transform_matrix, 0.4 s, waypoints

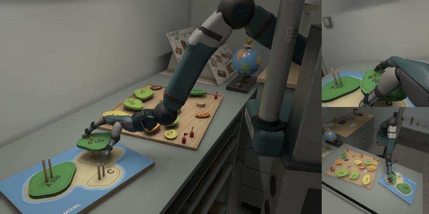R -64 670 79, -57 54 -62, 55 81 21, 94, tips 14 -8 124, 21 95 126, 4 107 125. Base. Camera -781 377 541, 91 12 -40, 14 -99 3
matrix: -0.614 0.551 -0.565 -0.064 0.223 0.808 0.545 0.670 0.757 0.208 -0.619 0.079; gripper: 0.094; thumb: 0.014 -0.008 0.124; index: 0.021 0.095 0.126; middle: 0.004 0.107 0.125
base: 0.000 0.000 0.000

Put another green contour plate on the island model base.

matrix: -0.614 0.553 -0.563 -0.064 0.226 0.806 0.547 0.670 0.756 0.209 -0.620 0.045; gripper: 0.080; thumb: 0.013 0.002 0.126; index: 0.021 0.094 0.127; middle: 0.005 0.095 0.126
